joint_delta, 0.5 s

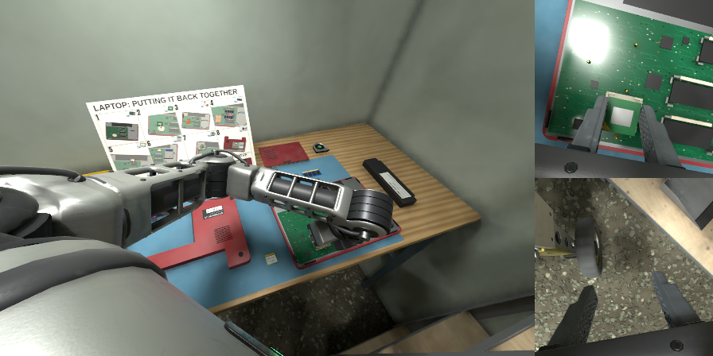R joints -39 1 10 54 -145 8 -50, -37 -281 498, 15 -5 -99, 15 -99 8, 60. L joints 56 11 -82 103 -137 110 130, 377 24 896, 23 24 -94, 73 -69 0, 35. Torso joints 476. Base. Head 28 47. Camera 110 38 1348, 60 32 -73, 47 -88 0

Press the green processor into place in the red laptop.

R498499502504498502500500 L514505475494514474512490 B500500500
